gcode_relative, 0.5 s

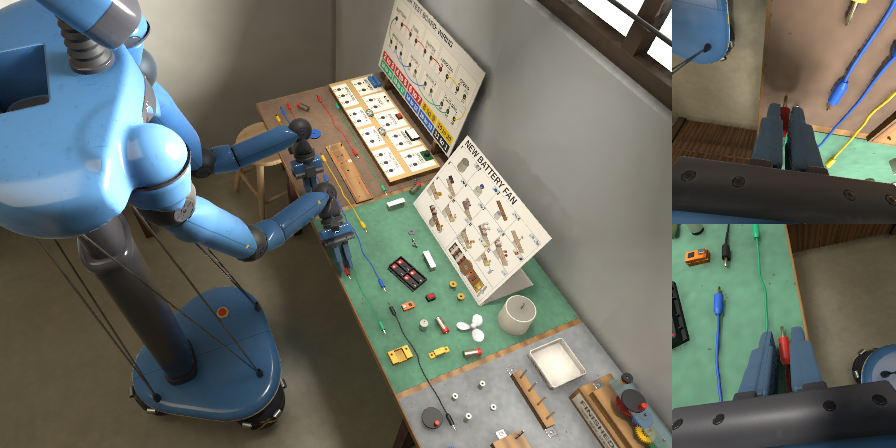R 488 -160 35, 0 -77 -64, -100 0 0, 17. L 490 138 48, 0 -38 -93, 100 1 0, 10. Base. Camera 146 -923 1339, 23 56 -80, 93 -37 0

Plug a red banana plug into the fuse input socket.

T1 G91 G1 X0.7 Y-0.2 Z-15.0
T2 G91 G1 X0.0 Y0.0 Z0.0 A0.0 B0.0 C0.0 S0.3
